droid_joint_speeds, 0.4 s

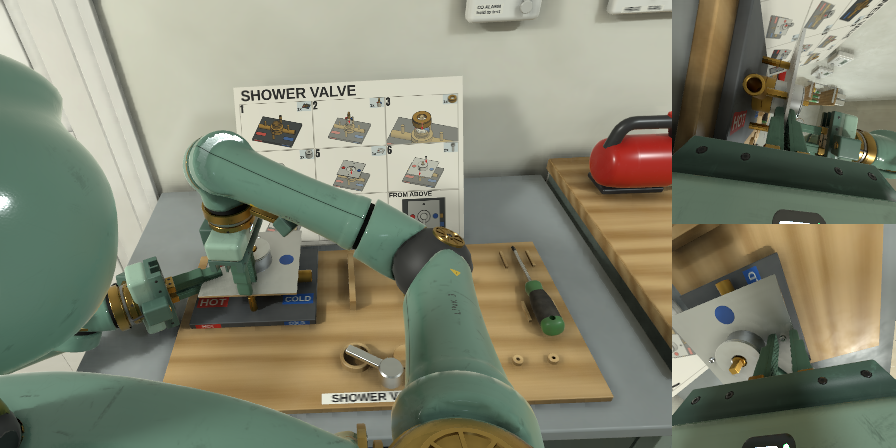R joints 85 12 -66 91 128 -141 -135, 498 -25 90, 1 0 -100, -99 12 -1, 17. L joints 52 45 -66 106 -19 12 -22, 529 33 76, 42 -91 0, 0 0 100, 4. Torso joints 265. Base. Camera -15 -179 599, 78 2 -62, -1 -100 -5

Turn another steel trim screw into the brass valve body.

[0.00, 0.00, 0.00, 0.00, 0.01, 0.00, -0.01, 0.97, 0.00, 0.00, 0.00, 0.00, 0.00, 0.00, 0.00, 1.00, 0.000, 0.000, 0.000, 0.000]
